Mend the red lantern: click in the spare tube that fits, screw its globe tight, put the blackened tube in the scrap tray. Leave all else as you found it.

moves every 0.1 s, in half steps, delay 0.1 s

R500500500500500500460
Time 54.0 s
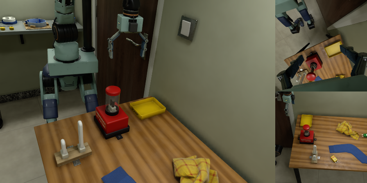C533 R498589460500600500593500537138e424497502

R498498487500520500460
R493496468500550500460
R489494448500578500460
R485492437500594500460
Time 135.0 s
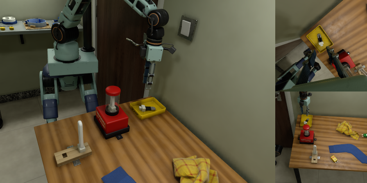C533 R524610442500600500517500401045e455511488

done
